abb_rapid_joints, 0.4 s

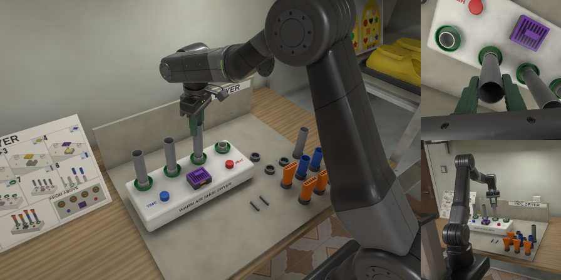R joints -12 43 67 0 70 -18, 642 59 218, 0 0 -100, -50 87 0, 31. Torso joints 506. Base. Camera 44 415 743, 64 -43 -63, -56 -83 0
MoveAbsJ [-12.2,43.3,66.7,0.0,70.0,-17.8], vmax, fine, tool0;
g_MoveTo 31.0;
Set_torso [505.8];
Set_base [0.0,0.0,0.0];

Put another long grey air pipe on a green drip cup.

MoveAbsJ [-12.2,44.1,67.3,0.0,68.7,-17.8], vmax, fine, tool0;
g_MoveTo 25.1;
